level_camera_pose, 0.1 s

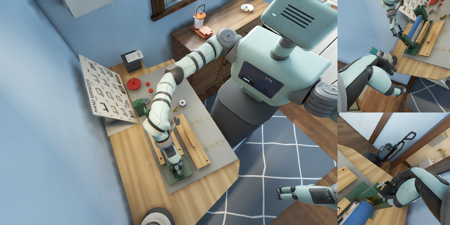R -13 662 123, 1 100 -1, 44 -1 -90, 27, tips 14 19 104, 19 58 105, 3 59 105. L 334 559 1, 0 100 0, 100 0 3, 41, tips 13 -12 105, 18 -66 106, 3 -65 105. Base. Camera 875, -5 89 45, 100 6 0
R497666281501600499544499410027t500500500i500500500m500500500 L584640250500600500600500503041t500500500i500500500m500500500 B500500500

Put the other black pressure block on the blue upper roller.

R497666281501600499544499410012t502530489i499482494m500491497 Li500499500
